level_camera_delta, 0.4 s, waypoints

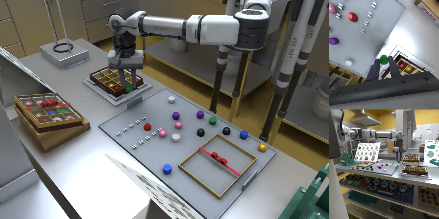R -122 509 759, 1 100 0, -100 1 0, 26. Camera 604, 0 63 77, 100 -1 0

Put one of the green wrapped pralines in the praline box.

R414502593500500500497
